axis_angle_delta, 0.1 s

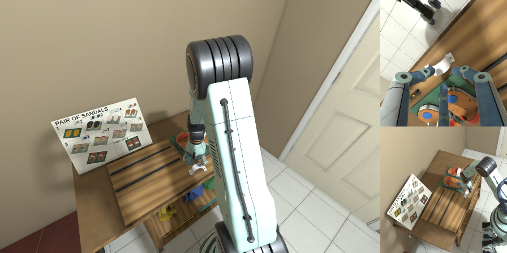R 292 -258 93, 0 0 -100, 100 -8 0, 40, tips 0 -28 146, 25 14 146, -24 14 147. Base. Camera 23 143 737, 46 -61 -65, -80 -60 0

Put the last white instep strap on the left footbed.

position: -0.1 0.4 -0.8; rotation: 0.23 -0.13 -0.96 0.2; gripper: 4.0; thumb: 0.0 0.1 0.0; index: 0.0 0.0 0.0; middle: 0.0 0.0 0.0
base: 0.0 0.0 0.0
